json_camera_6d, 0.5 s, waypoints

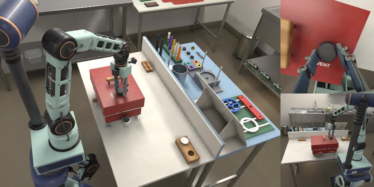R -108 -22 1309, -6 71 70, 78 47 -41, 48. Base. Camera 1940, 6 -71 -70
{"arm": {"position": [-0.108, -0.022, 1.309], "rotation": [0.622, -0.521, 0.584, 0.780, 0.473, -0.409], "gripper": 0.048}, "base": [0.000, 0.000, 0.000]}

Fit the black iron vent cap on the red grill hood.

{"arm": {"position": [-0.108, -0.014, 1.317], "rotation": [0.623, -0.521, 0.583, 0.780, 0.473, -0.409], "gripper": 0.039}, "base": [0.000, 0.000, 0.000]}
